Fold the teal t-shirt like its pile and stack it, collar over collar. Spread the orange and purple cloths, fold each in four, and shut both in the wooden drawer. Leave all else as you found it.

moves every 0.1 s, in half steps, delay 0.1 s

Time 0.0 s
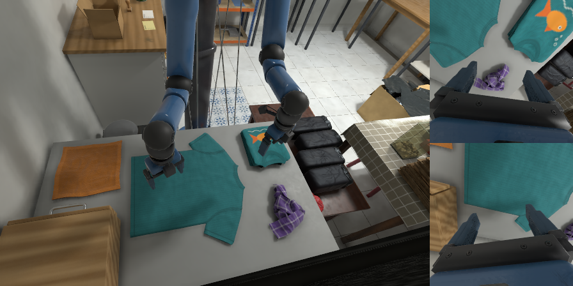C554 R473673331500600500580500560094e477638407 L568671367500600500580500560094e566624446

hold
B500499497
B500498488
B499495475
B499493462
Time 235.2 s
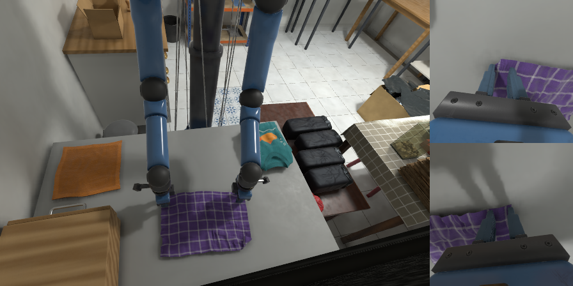C554 R467731331500600500479500598027e454643404 L546731339500600500505500400027e550655417

R501504497500500500496 L501504497
L501504497500500500496
R501504497500500500497 L500504496
R500504496 L500504496500500500497
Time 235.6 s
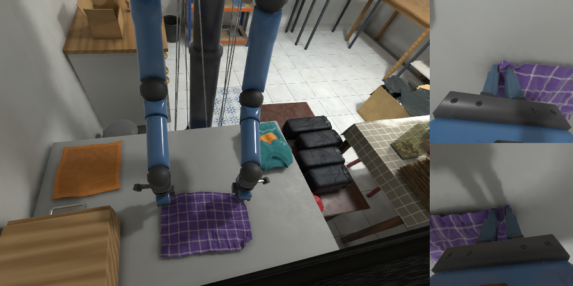C554 R467731331499600500479500598020e455642404 L546731339500600500504500400017e550655417

R500504496500500500497 L500504496
L500504496500500500495
R501504497500500500496 L500504496
R500504496 L500504496500500500497
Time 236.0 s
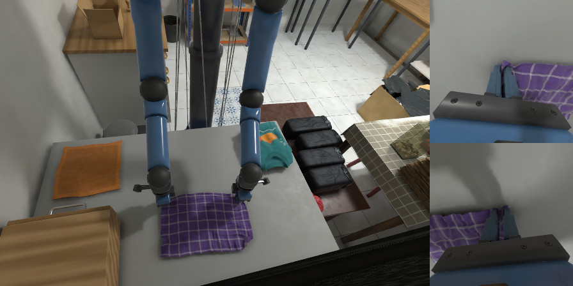C554 R467731330499600500479500598014e455641403 L546731338500600500504500400009e550655416

R502504495500500500497 L501504493
R501504493 L501504493500500500497
R500504496500500500497
L499504498
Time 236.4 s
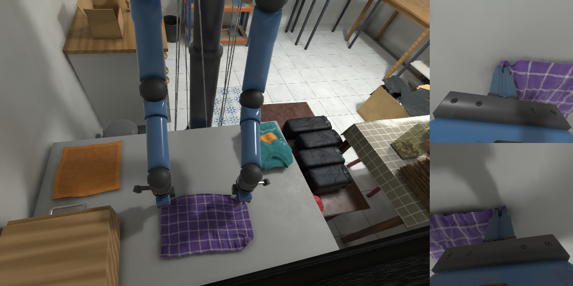C554 R467731329499600500479500598005e455640401 L547731337500600500504500400002e550654414

R500504500 L499504498
hold
L500504500500500500504
R500504500500500500506
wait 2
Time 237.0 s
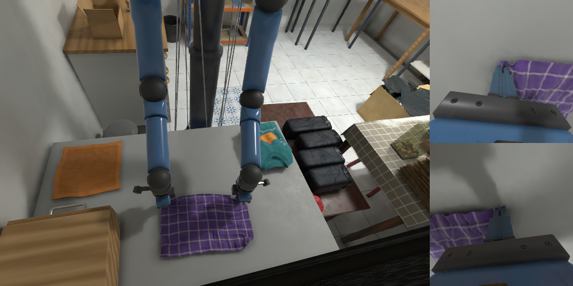C554 R467731329499600500479500598002e455639401 L546731337500600500504500400002e550654414

hold
hold
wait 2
R500496500497500499500 L499496503498498501500
R499490503495502498500 L498488505494498501500
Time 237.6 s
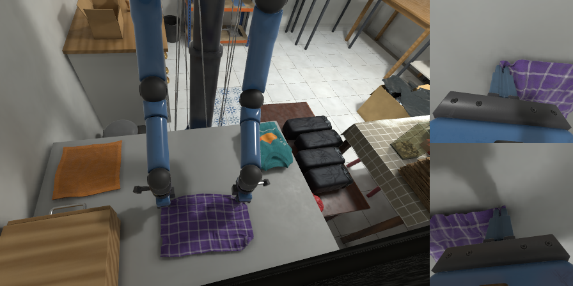C554 R467731329499600500479500598003e455639401 L546731337500600500504500400002e550654414

R497486508495502498500 L497486508493498499500
R496488511493502499500 L497488512493498499500
R494492516493502499500 L494492520493496499500
R492498521495500498500 L490496527495494498500
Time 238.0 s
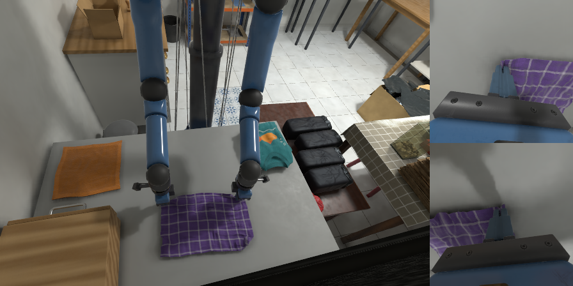C554 R467728330501600495480505598003e454646408 L546728338501600495506495400002e550657420

R488500530495498498500 L488498536496494500500
R485500540 L485500549496494500500
R483500548496500500500 L481500559496494500500
R481498553493500499500 L478500567495494498500
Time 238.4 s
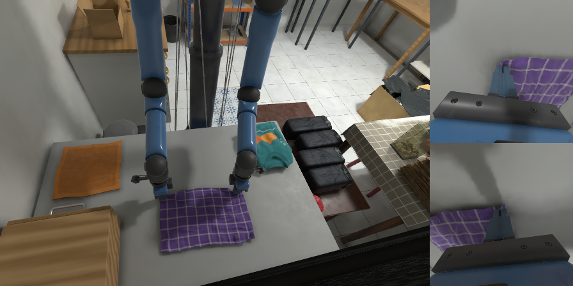C554 R464728336502600492480509598003e451653419 L543728346502600491510491401002e550661431

R479498558 L477500573495494498500
R478500561496498500500 L477500575494494501500
R478502561496498500500 L477500575494494501500
R478502561495500498500 L476500575496494500500
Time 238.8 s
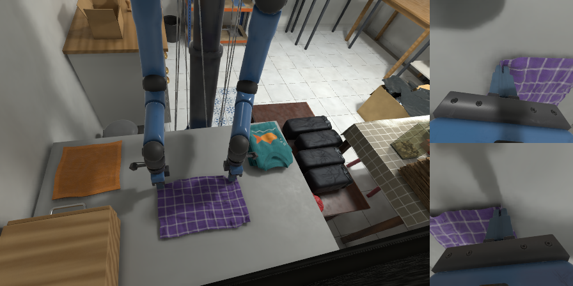C554 R460728349502599487479513597003e448660435 L538728362503599487515487402002e551664448

R478500561495500498500 L477502573496494500500
R479500558496500500500 L478502567496494500500
R480500556 L479500563
R481500553497498499500 L480500562498498501500
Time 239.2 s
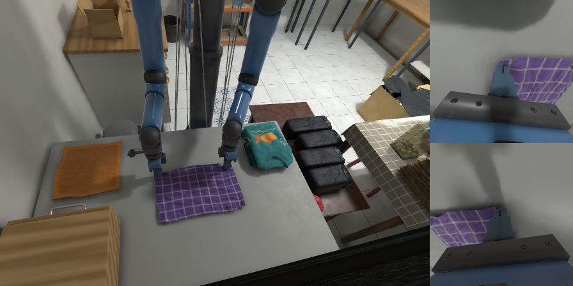C554 R455728362503599483479517596003e445664451 L533728378504598483519483403002e554664464

R482500552 L481500559
R482500555 L481500559498498501500
R482500555498500501500 L480500560
R482502557 L480500560
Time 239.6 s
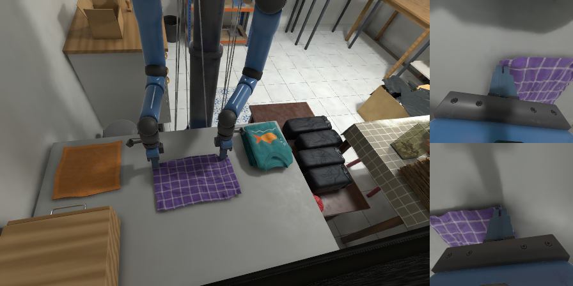C554 R450728374504598482478518596003e444665464 L529728391504598482521481404002e560663474

R482500557 L480500560500498500500
R480500556 L481502559498498501500
R480500556498498501500 L481502559
R481500558 L480500560500498500500
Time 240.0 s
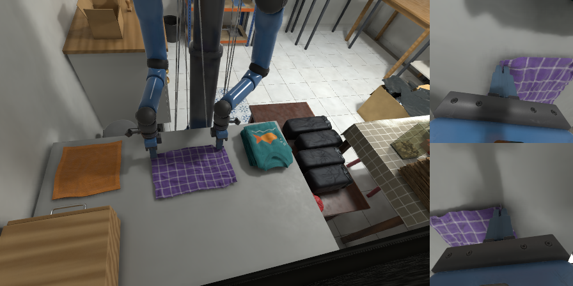C554 R446728387504598481478519596003e445663477 L524728405505598480522480405002e569660479

R481500559 L480500560
R483500554497500499500 L482500555498500501500
R489500534 L489500534
R496500511500500500500 L496500511
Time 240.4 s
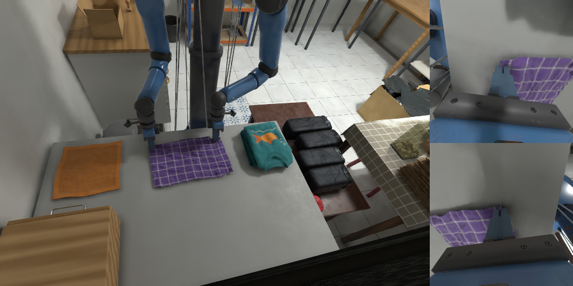C554 R442728399504598480477521595003e447660490 L520728418505598479523479405002e579658478

hold
hold
hold
hold
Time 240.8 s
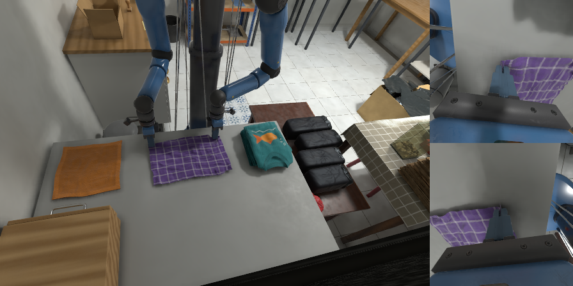C554 R441728401504598480477521595003e448660491 L519728419504598479523479405002e581657478

R501500502
R502490499503500501500 L502490499503498501500
R502474495507500501500 L502474495507498501500
R502464490512500501500 L502464490512500501500
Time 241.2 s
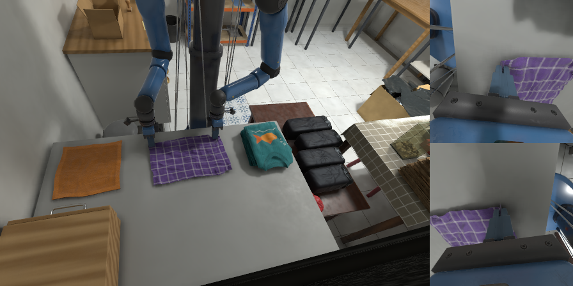C554 R442727401504598480477520595003e447660491 L520727419504598480523480405002e580657478

R504464485512500503500 L504462485512500503500
R506466480512500503500 L506464480512500503500
R508468474512500503500 L510468473512500503500
R511470466512500503500 L511470466512500501500
